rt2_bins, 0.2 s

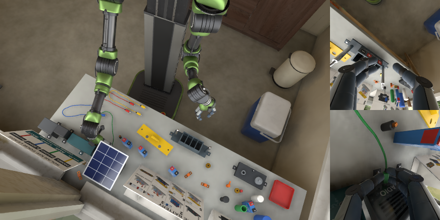R 666 -67 806, 14 59 -79, -5 80 59, 5, tips 0 -10 144, 12 12 146, -12 13 147. L 321 400 941, 21 16 -96, -49 87 3, 34, tips 0 26 146, 12 -25 147, -12 -25 147. Base. Camera 843 241 2175, -36 -5 -93, -33 94 8

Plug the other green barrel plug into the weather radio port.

0 129 128 128 128 128 128 255 128 128 128 128 128 128 128 128 128 128 128 128 128 128 128 186 128 128 128 128 128 128 128 128 128 128 128 128
